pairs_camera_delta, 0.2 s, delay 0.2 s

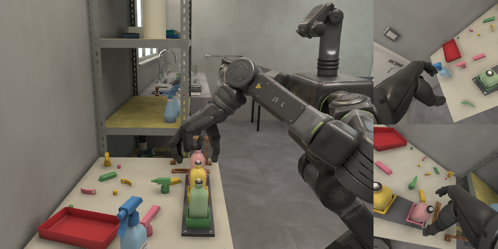R 43 76 1229, 1 97 25, -99 -3 16, 96, tips 15 -12 123, 24 106 124, 6 106 125, -10 40 66, -22 39 59. L 25 79 751, 0 96 27, 100 1 -2, 68, tips 15 -5 124, 24 -88 125, 6 -89 125, -10 -40 66, -22 -39 59. Base. Camera 564, 0 -97 -26

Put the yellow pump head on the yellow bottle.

R: position x=-58 y=-33 z=+41 rotation rx=+4.6 ry=-3.6 rz=-1.1 grip=-35 thumb thumb_x=-1 thumb_y=+24 thumb_z=+1 index index_x=+0 index_y=-23 index_z=+1 middle middle_x=+0 middle_y=-18 middle_z=+0 ring ring_x=+0 ring_y=+0 ring_z=+0 little little_x=+0 little_y=+0 little_z=-1 | L: position x=+0 y=+0 z=+0 grip=+1 thumb thumb_x=+0 thumb_y=+0 thumb_z=+0 index index_x=+0 index_y=+0 index_z=+0 middle middle_x=+0 middle_y=+0 middle_z=+0 ring ring_x=+0 ring_y=+0 ring_z=-1 little little_x=+0 little_y=+0 little_z=+0 | base forward=+0 left=+0 turn_left=+0.0
